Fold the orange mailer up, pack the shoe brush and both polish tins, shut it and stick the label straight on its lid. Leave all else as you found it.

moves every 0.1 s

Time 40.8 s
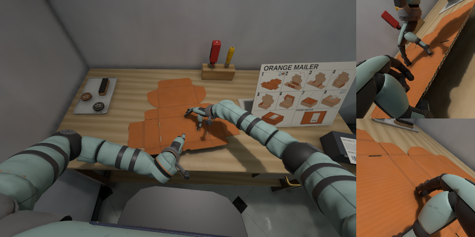C557 R515660348468593482441495580080t514492602i518589604m503589605e582600280 L501654313510595528468530410025t514487590i513434591m505463563e417600291 E505552

L499489512513510495500t500499499
Rt496503501 L498486518513511494500e490481512
L497487524512510494500e490477514
L496491528509509495500e493478513
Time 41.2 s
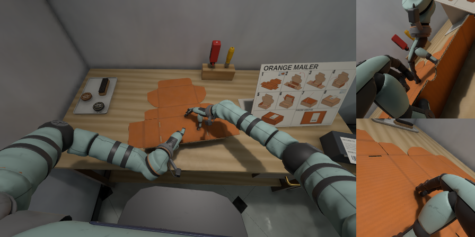C557 R515660348467593482441495580080t513492602i518589604m503589605e582600280 L501649320523587544459549423025t515487590i513434591m505463563e413593295 E505552

L496496530504507498500e496481512
L497502528e500485511
Rt496503500 L497507524498502501500
L498508518497501502500t499500499
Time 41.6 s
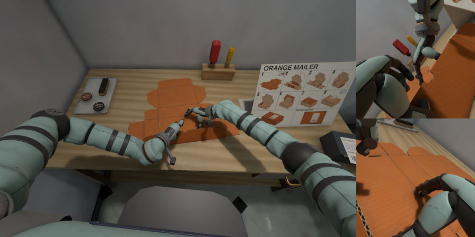C557 R515660348468593482441495580080t513492603i518589604m503589605e582600280 L499649331528585544454552428025t516486590i513434591m505463563e413586300 E505552

Rm499472501
L500498499499499501500
L501490487500497500500t500501500
L503486476499496501500
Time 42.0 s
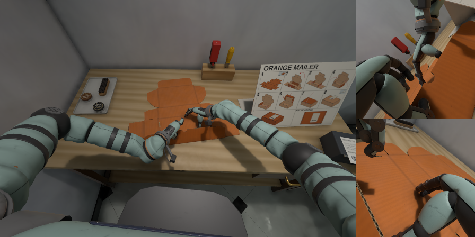C557 R515660348467593482441495580080t513492603i518589604m503589605e582600280 L499648330526586543455550426025t516486590i513434591m505463563e413586299 E505552

L504489470496497503500e500506496
Rt496503500 L505490471492499504500e502502500
L505487476489501506500t501500500e502494505
L504487483490503506500
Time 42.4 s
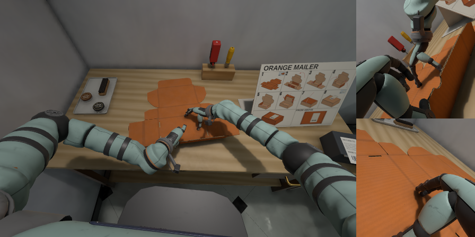C557 R515660348467593482441495580080t513492603i518589604m504590605e582600280 L501643318520592534454540420026t516487590i513434591m505463563e413587299 E505552

L502492492t499500500
L500498498498501501500t498500500
hold
L500499500
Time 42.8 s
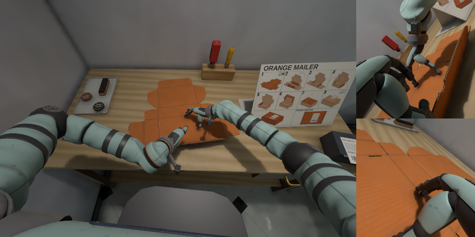C557 R515660348467593482441495580080t513492603i518589604m504589605e582600280 L501642316518594529451534420026t515487590i513434591m505463563e413585300 E505552

hold
hold
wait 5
R501493491t498513503i500497501m499489502 L493497502499499501500
R502472488496499497500t499517502i500491501m500497500 L485496504
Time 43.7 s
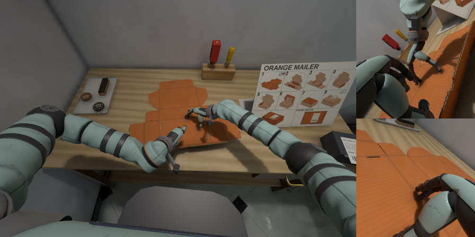C557 R516657345469593480440497580071t511499604i518587605m503579607e583599279 L499641316517594528452533419026t515487590i513434591m505463563e412584299 E505552

R500462488499503497500t501516502i500489501m500508499 L482495504499499501500
R499467485502507495500t501509500i500488500 L482494501498499501500e486486500
R497476481504510493500t501506500i500489500m500505499 L482494501498499501500e487485501
R495483479506512492500t500505500i500489500 L482495502498499501500e487486499
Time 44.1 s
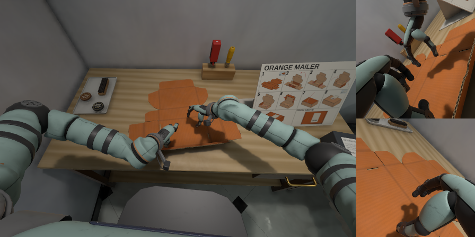C557 R515645339475596488450498587056t513512605i518572606m503589605e593595277 L491639317515595526452531418026t515487590i513434591m505463563e405579299 E505552

R493487478507513492500t500505500i500489500 L483495504498499501500
R491489477508514493500t501509498i500493499m500493500 L483495504498499501500
R490491474508514493500t500498500i500498500m500498500 L482495504498499501500
R490492473508514492500t500499500i500499500m500494500 L482495503499499501500
